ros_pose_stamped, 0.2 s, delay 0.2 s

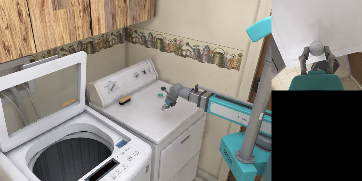R 517 429 1021, 36 20 -91, 49 -87 0, 40. Camera -877 788 1935, 87 -10 -48, -10 -99 1
pose: {position: {x: 0.5172, y: 0.4287, z: 1.0210}, orientation: {x: -0.944, y: -0.250, z: -0.207, w: 0.054}}
gripper: {position: 0.0396}

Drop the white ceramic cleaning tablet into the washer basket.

pose: {position: {x: 0.5158, y: 0.4999, z: 1.0208}, orientation: {x: -0.934, y: -0.286, z: -0.204, w: 0.061}}
gripper: {position: 0.0340}
